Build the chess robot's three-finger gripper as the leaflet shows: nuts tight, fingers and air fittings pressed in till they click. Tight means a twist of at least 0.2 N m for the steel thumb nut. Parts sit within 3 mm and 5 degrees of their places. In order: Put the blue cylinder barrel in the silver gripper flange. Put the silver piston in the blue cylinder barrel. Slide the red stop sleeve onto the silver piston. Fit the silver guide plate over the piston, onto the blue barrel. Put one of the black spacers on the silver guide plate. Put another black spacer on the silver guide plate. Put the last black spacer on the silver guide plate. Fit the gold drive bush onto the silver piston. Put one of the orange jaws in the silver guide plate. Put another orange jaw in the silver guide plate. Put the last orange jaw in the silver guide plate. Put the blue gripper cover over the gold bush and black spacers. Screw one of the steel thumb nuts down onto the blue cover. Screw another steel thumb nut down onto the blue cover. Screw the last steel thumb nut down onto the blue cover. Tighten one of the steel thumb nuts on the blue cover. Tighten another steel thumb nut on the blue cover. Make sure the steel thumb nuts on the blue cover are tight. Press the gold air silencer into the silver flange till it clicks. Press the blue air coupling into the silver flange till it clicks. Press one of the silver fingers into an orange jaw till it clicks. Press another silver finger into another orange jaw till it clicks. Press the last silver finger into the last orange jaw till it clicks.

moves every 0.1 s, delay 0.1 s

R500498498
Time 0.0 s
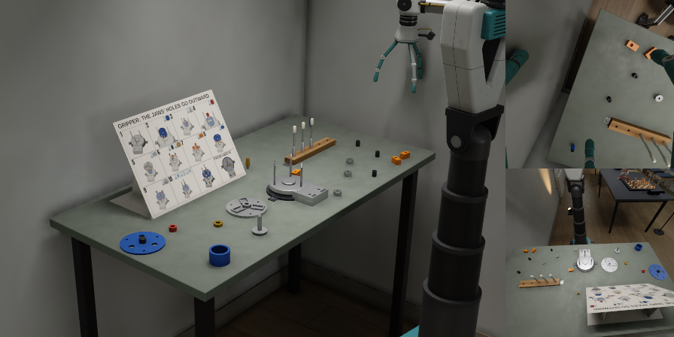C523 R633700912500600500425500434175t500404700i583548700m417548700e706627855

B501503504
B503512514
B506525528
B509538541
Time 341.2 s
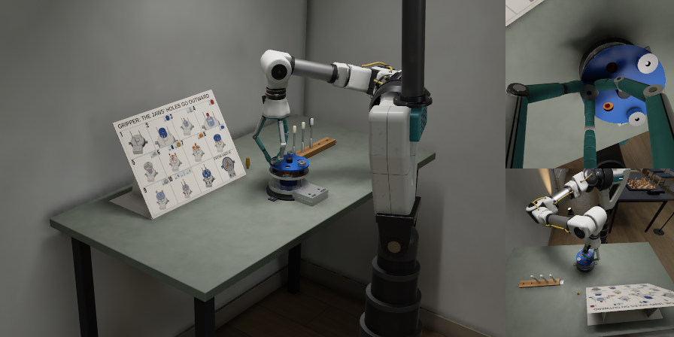C523 R518731806500600500599500484016t500485697i512506698m487508698e602676830

R501498498500509500500i457479475m543473474
R500498498500508500500
R501498498501507500500
R501498498501506500500i455481475m541471474
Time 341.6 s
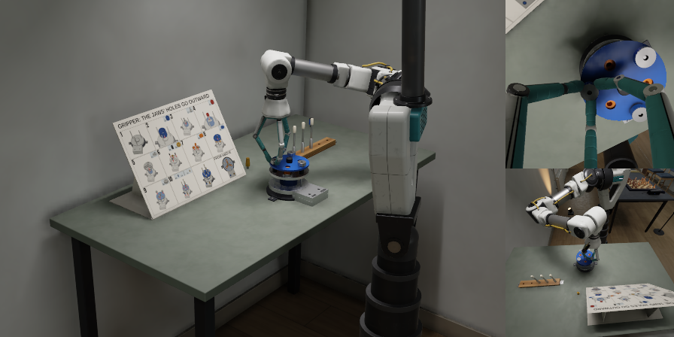C523 R518731806500600500597500475016t500485697i513505698m488509698e602676830

R501498498500506500500
R501498498500506500500i454482475m540470474
R501498498500506500500
R501498498500506500500i453484475m539469474
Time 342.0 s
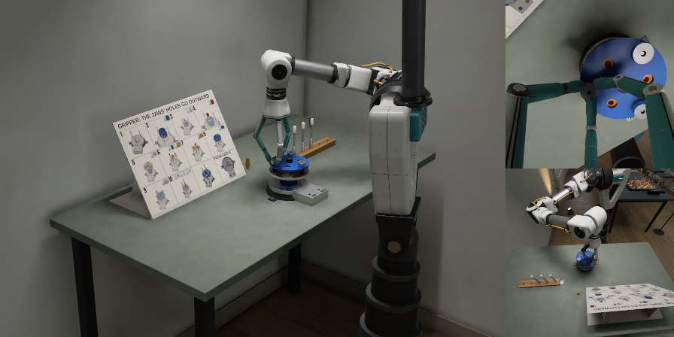C523 R518731806500600500595500468016t500485697i514504698m488510698e602676830

R501498498500506500500
R501498498500507500500t500533485i452485474m539467474
R501498498500508500500
R501498498500507500500i451487474m538466474
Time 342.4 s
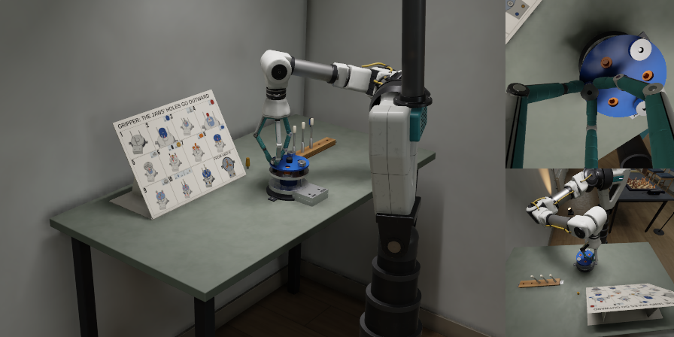C523 R518731806500600500592500461016t500486697i514503698m489510698e602677830

R501498498500506500500
R501498498500505500500i451488474m537464473
R501498498500505500500
R501498498500504500500i450490474m537463473
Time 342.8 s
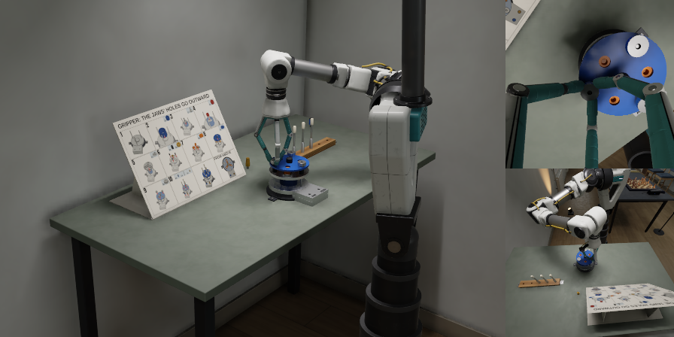C523 R518731806500600500590500456016t500486697i514503698m489511698e602677830

R501498498500504500500
R501498498500505500500i450491474m537461472
R501498498501506500500
R501498498501507500500i450492475m536461473
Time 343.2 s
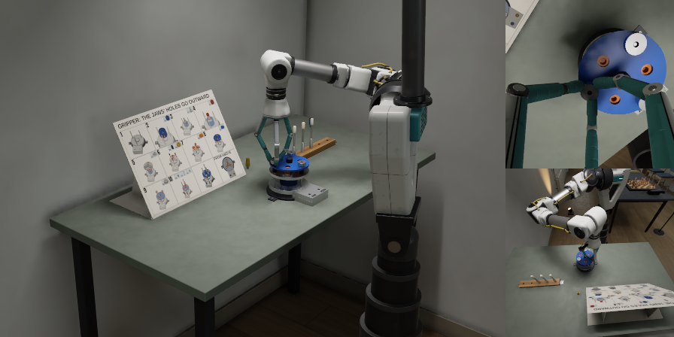C523 R518731806500600500588500452016t500486697i514503698m489510698e602677830

R501498498500499500500
Ri449493474m535460473
hold
hold
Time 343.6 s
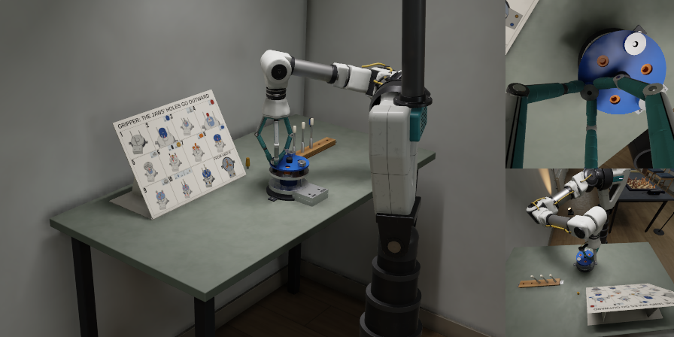C523 R519731806500600500588500452016t500486697i513504698m488510698e602677830

Rt501533486i449494475m535460473
Rt501523491i462494484m528471483
Rt500507498i489499497m508491497
R500497498t500499500i501500500m500501500
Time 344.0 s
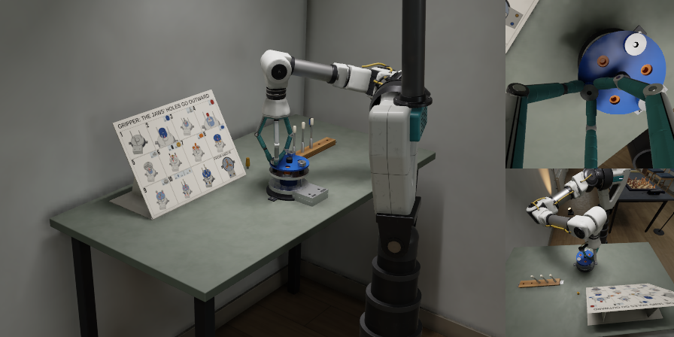C523 R519731806500600500588500452017t500485697i514504698m488510698e602677830

R501491498t500499500i501501500m499500500
R503483498500499500500t500499500i500501500m498500500
R512475497500494501500t500499500i500502500m498500500
R523473495500487501500t500498500i501501500m498501500
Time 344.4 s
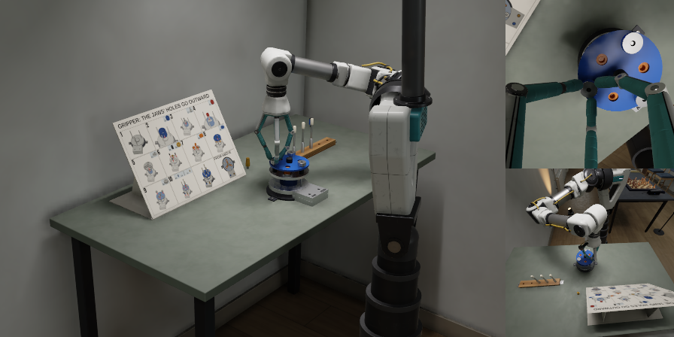C523 R519727806500600500588500453021t500483698i516505698m486511698e601676830

R538480493501476500500t500497500i504504500m495501500
R547492492500469500500t500496501i504505500
R546506492500470499500t500496502i503504501m496500501
R537517493499477500500i501503501
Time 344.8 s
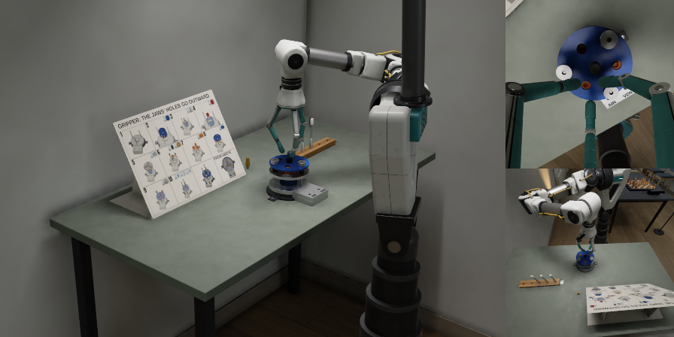C523 R531722804500600501598501479031t500479698i520510699m482512699e612667831

R522522495499487499500
R510521497i500501500m499500500
R503513498500498500500
Rt500499500
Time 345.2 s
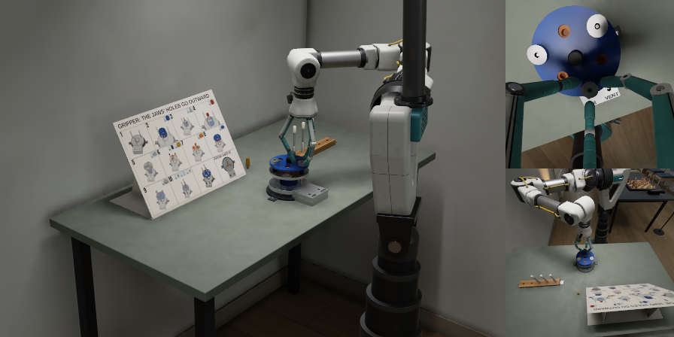C523 R539729802500600500600500494034t500477700i520512699m480512699e623655829

hold
hold
Rt500501500
Rt500507500i495497500m505497500
Rt500511500i491495500m510495500
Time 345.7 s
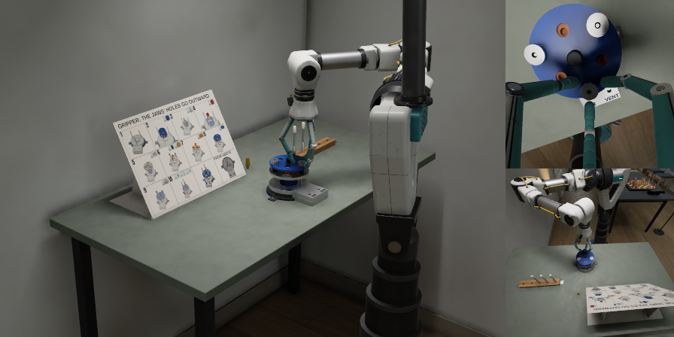C523 R539730802500600500600500495034t500477700i520512699m479512699e623655829

Rt500510497i487492496m513493496
Rt500501500i499500500m501500500
Rt500513496i486492495m514492495
Rt500527489i469482485m531482485
Rt500540481i454474473m546473472
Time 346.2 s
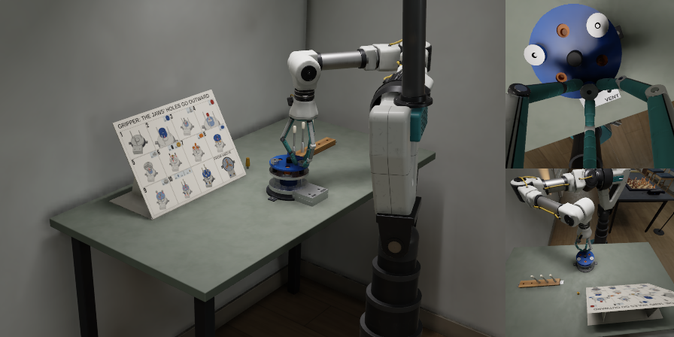C523 R539730802500600500600500495020t500484700i514508699m486508699e623655829

Ri455475473m546472472
R501498498m546471471
Rt500537483i455477473
Ri455478473
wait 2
R501498498500504500500
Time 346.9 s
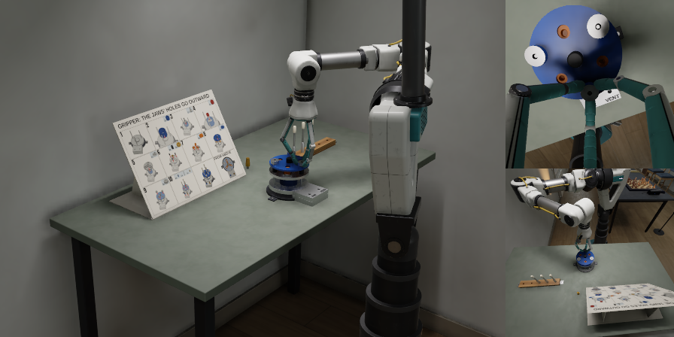C523 R539730802500600500600500495016t500486698i513505698m487509699e623655829

R501498498500507500500i454479474m546470471
R501498498500509500500
R501498498500509500500
R501498498500508500500t500536483i453481473m545469471
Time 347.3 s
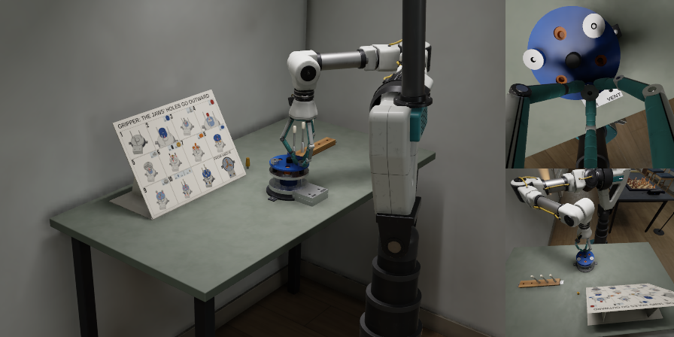C523 R539730802500600500599500487016t500486698i513505698m487510699e623655829

R501498498500507500500
R501498498500506500500i451483473m544467471
R501498498500506500500
R501498498500506500500i451484473m543465471
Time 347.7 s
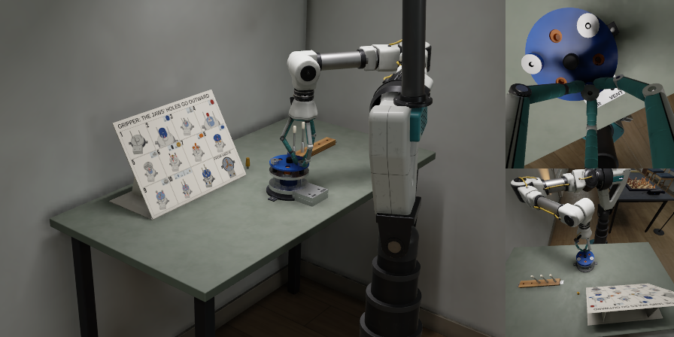C523 R539730802500600500598500480016t500487698i513504698m488510699e623655829

R501498498500506500500
R501498498500505500500i450486473
Rm542463470
R501498498500503500500
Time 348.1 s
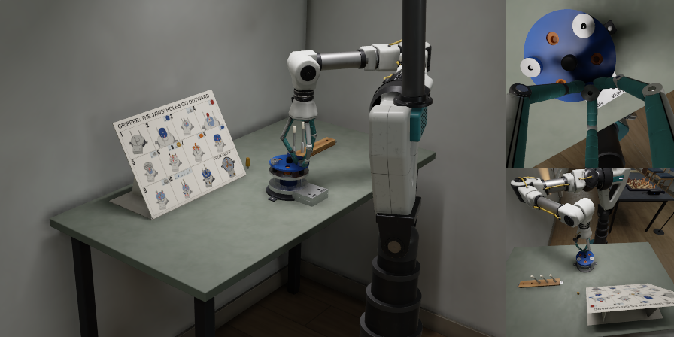C523 R539730802500600500597500474016t500487698i514504698m488511699e623655829

R501498498500503500500t500535484i449488473m541462471
R501498498500503500500
R501498498500503500500
R501498498500503500500i449490473m540461471
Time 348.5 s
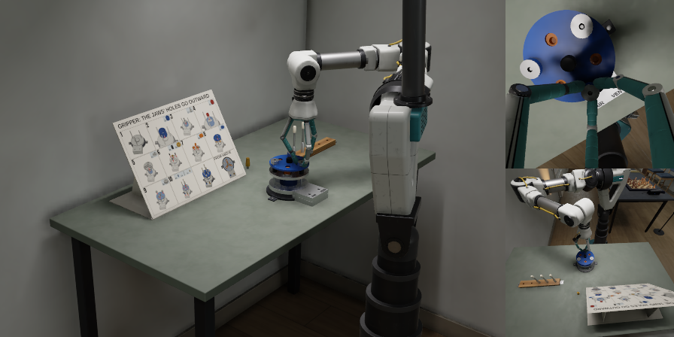C523 R539730802500600500596500472016t500487698i514504698m488511699e623655829

R501498498500504500500
R501498498500504500500i448491473m539460470
R500498498500500500500
hold
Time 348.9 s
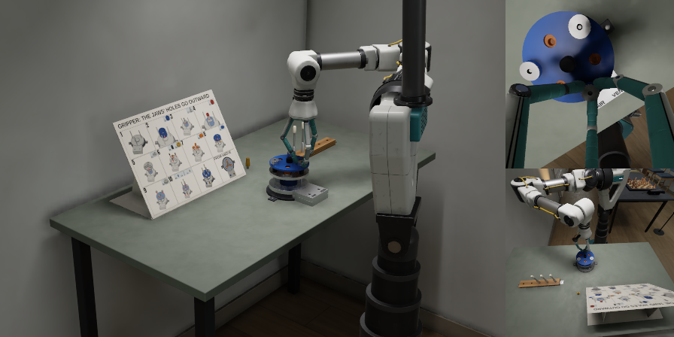C523 R539730802500600500595500469016t500487698i513504698m488511699e623655829

Ri448493473m539458470
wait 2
Rt501533486i450491475m540460471
Rt500516494i477492491m519479489
R501497498t500499500i500500501m500500501
R501491498501501500500i500501500m499500500
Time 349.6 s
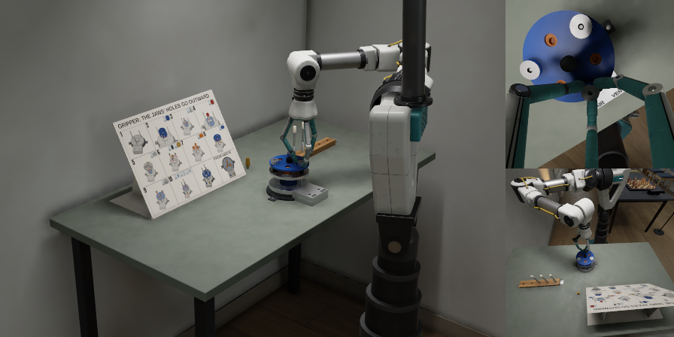C523 R539730802500600499596500471017t500486698i514504698m488511699e623656829

R500484501t500499500i500502500m498501500
R497476508t500499499i500502499m498500499
R493474519500500500500t500497500i502502500m498501500
R487480533500499500500t500494501i505504500m495501500
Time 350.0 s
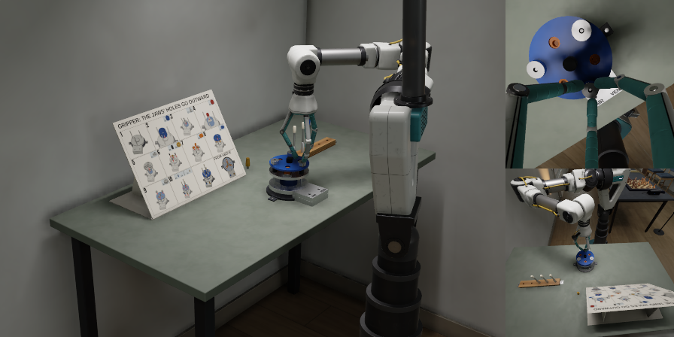C523 R538725804500600500595500470021t500484698i515506699m486512699e623655829

R484491542500498500500t500494501i505505500m495500500
R484505541t500496501i503504500m496499500
R488517534t500498501
R493522521501499500500i500501501
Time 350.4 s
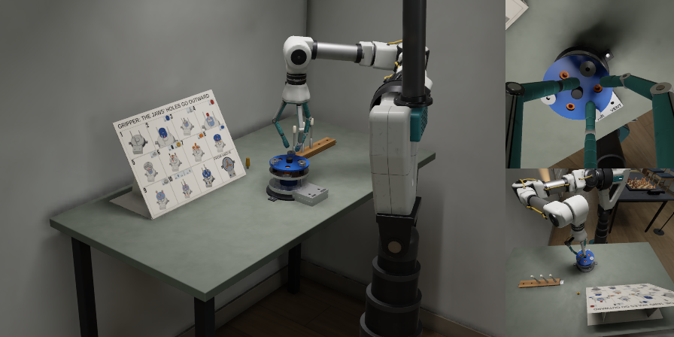C523 R533723818500600499596500472033t500477699i520511699m480512699e621657830

R497521509t500499500
R499513502
R500506499
hold
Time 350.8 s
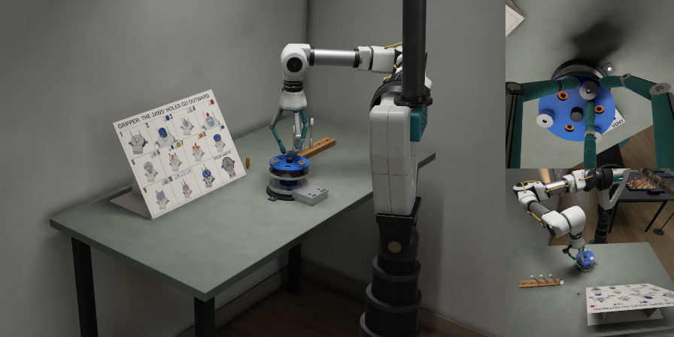C523 R532730822500600500596500473034t500476699i520511700m480512699e620659830

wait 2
Rt500505500i495498500m504497500
Rt500511500m509495500
Ri495497500m508495500
Rt500500501i495497500m499500500
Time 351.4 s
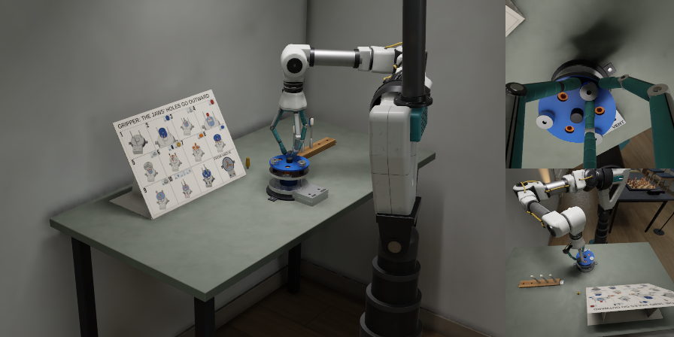C523 R532730822500600500596500473025t500482699i517510700m484509699e620659830

Rt500502499i498499499m502498499
Rt500517494i483490493m519488492
Rt500528488i471483485m533481484
Rt500529488i469482484m535480483
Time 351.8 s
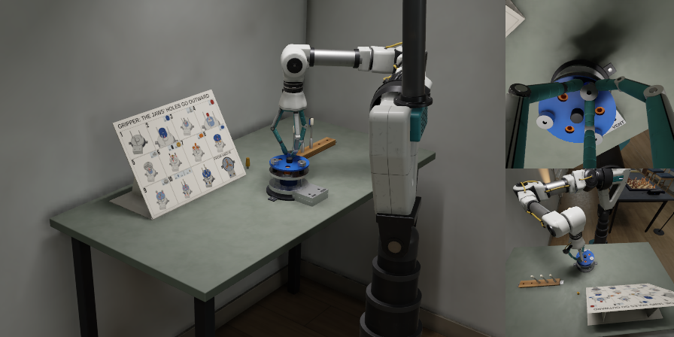C523 R532730822500600500596500472018t500484699i512507699m485508699e620659830

Rt500529488i467481483m538479481
Rt500532486i464479480m543476477
Rt500536484i459476476m547474473
Rt500537482i458476474m549473470
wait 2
Rm548473471
hold
R501498497500500500500
R501498497500503500500
R501498497500506500500
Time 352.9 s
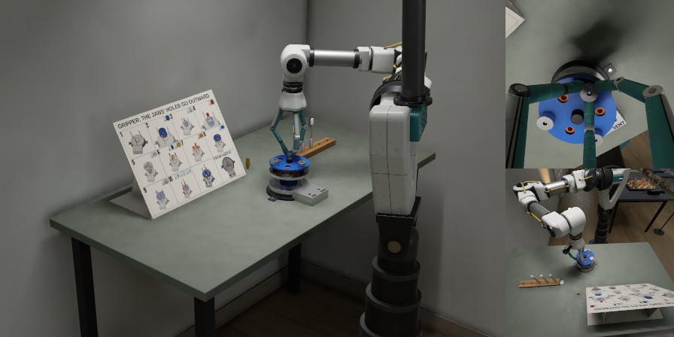C523 R532731822500600500596500472016t500486698i511507698m485508699e620659830

R501498497500508501500t500536483m549473470
R501498497500508501500
R501497497500508500500i456477474
R501498497500507500500
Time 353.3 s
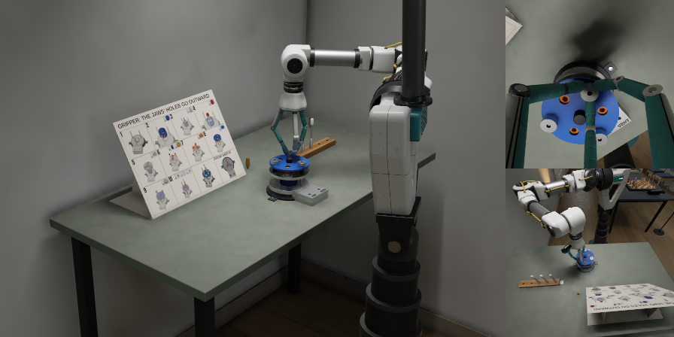C523 R532731822499600500593501463016t500486698i512505698m487510699e621659830

R501498497500506500500i455479474m547471470
R501497497500506500500
R501497497500505500500t500536484i455480475m546469471
R501498498500505500500
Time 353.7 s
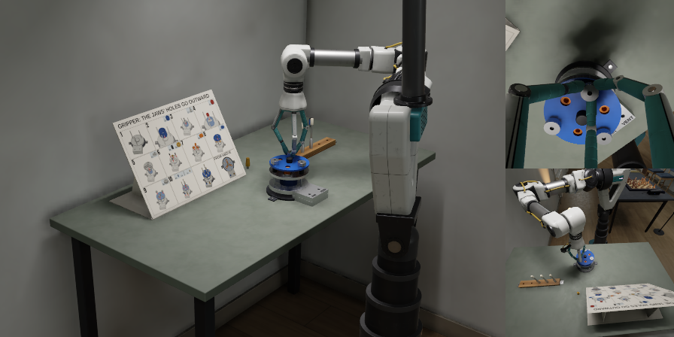C523 R532731822500600500590500456016t500486698i513505698m487510699e621659830

R501498497500505500500i454482474m545468471
R501498497500506500500
R501498497500507500500
R501497497500508500500i453483474m545467470
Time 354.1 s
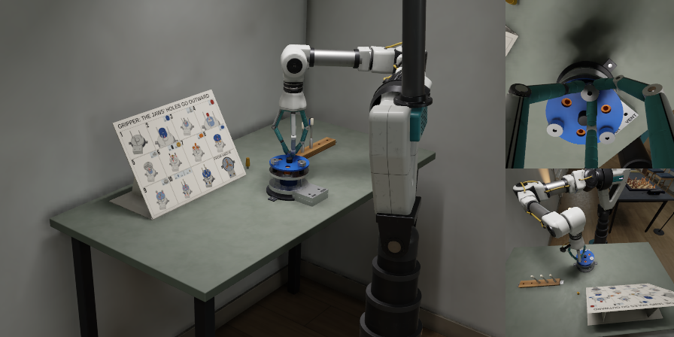C523 R532731822500600500587500451016t500487698i513504698m488511699e620659830

R501497497500510500500
R501498498500511500500t500535484i452485474m544465470
R501498498500514500500
R501498498500516500500i452487475m543463470
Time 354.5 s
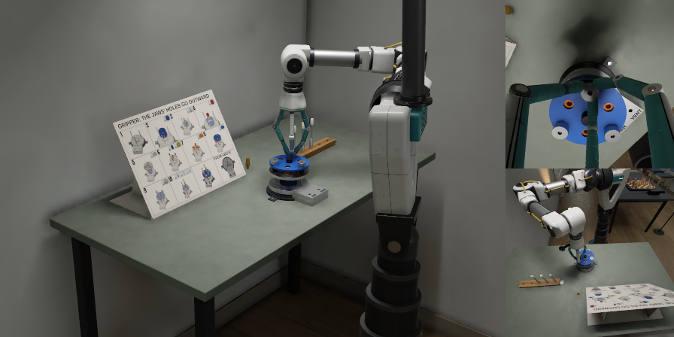C523 R532731822500600500581500441016t500487698i513503698m489512698e620659830

R501498497500518500500
R501497497500518500500i451490475m540461470
R501497498500518500500
R501498498500518500500i450493475m538458470
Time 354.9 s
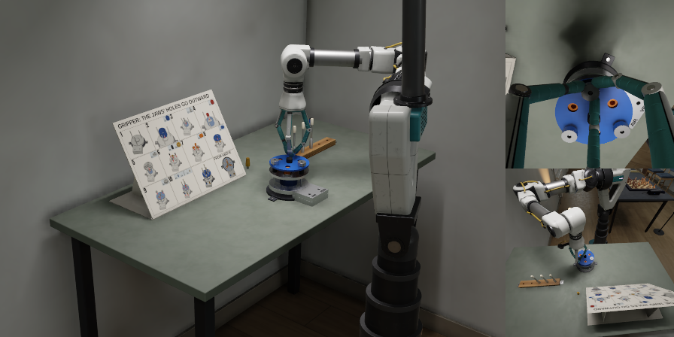C523 R532731822500600500568500426016t500487698i514501698m491513698e620659830

R501498498500519500500i449495475m536457470
R501497498500518500500i449496475m535455470
R502497498500515500500i449498475m533454470
R501497497500511500500t501535484i448499476m533452470
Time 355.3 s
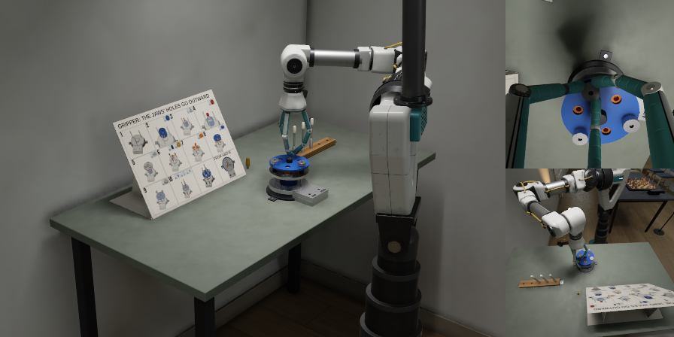C523 R532731822500600500551500414016t500487698i514500698m493514698e620659830

R501497497500509500500t501535484i448500476
R501497497500508500500t501535484i448502476m532450470
R501497498500507500500
R501497497500507500500t501535484i447503476m531448469
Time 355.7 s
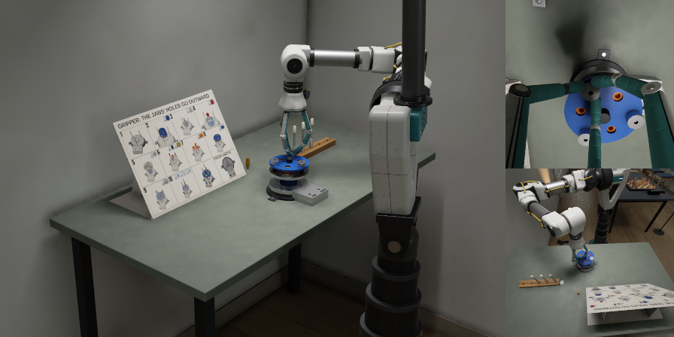C523 R532731822500600500543500410016t500487698i514500698m493515698e621659830

R501497497500507500500
R501497497500507500500t501535484
R502497498500507500500t501535484
R502497498500507500500t501535484m529448470
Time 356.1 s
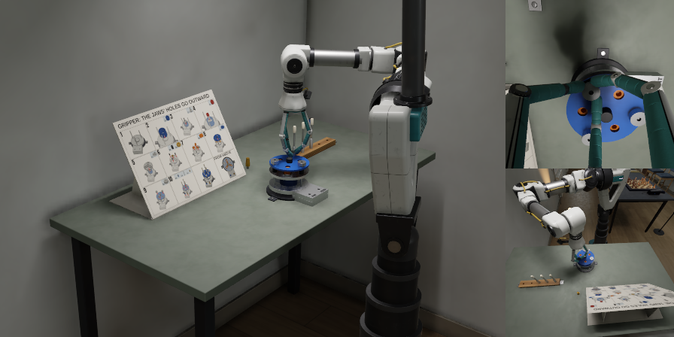C523 R531731822499600500536501407016t500487698i515499698m495515698e621659830

R502497498500507500500t502535484i446504475
R502497497500508500500t502535484
R499497497500511500500t502535484i451506477m529447470
R497497496500514500500t502533485i454507479m529447471
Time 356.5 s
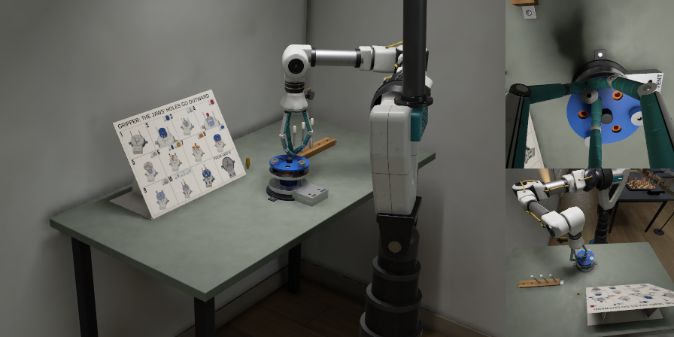C523 R533731822500600500528501404013t500488697i509497696m493516698e621659830

R497497496500517500500t502533486i455508480
R497497496500518501500t502532486m527447472
R497497496500518501500t502531486i457510481m526448473
R497496496500518501500t502529488i458511483m523448475
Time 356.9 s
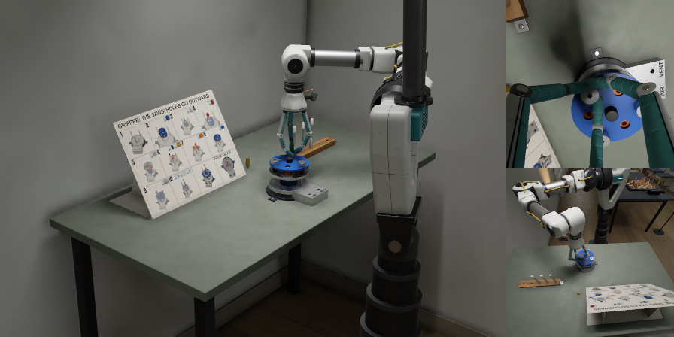C523 R533731822500600500509500400013t500489697i509496696m495517697e621659830

R497496496500518501500t502528488i459512483m521448476
R497496496500518501500t502527488i460512484m519449477
R497496496500518501500t502526489i462513485m515450480
R497496496499518500500t500525490i471494486m519469486
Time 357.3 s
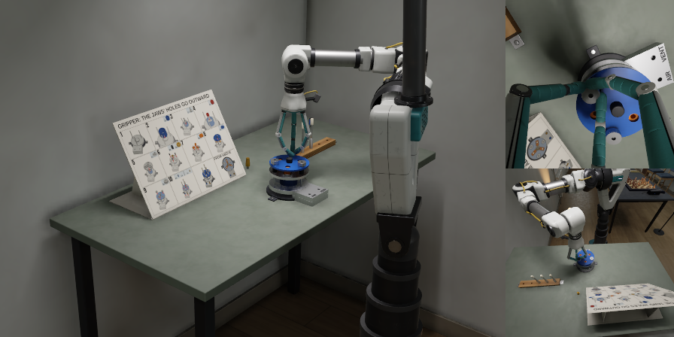C523 R533731822500600501488501401013t500489697i508494696m502518695e621659830

R497496496499518500500t500524491i472495487m516470488
R498496496499518501500t500523491i474496488m514472488
R499496496500518501500t500520492i482502493m508474491
R500496496500518501500t500517494i485505495m503477494
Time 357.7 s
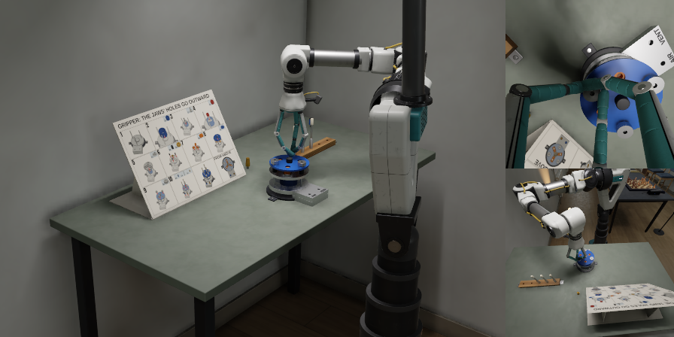C523 R532731823500600500467500406016t500488697i505489693m509517694e620660830

R500497495500518500500t500514495i488507497m498479496
R500497495499518500500t500516496i488507498m498479498
R500497495499518500500t500515496i489509499m495480499
R500498495499518500500t500515496i490509500m494481499
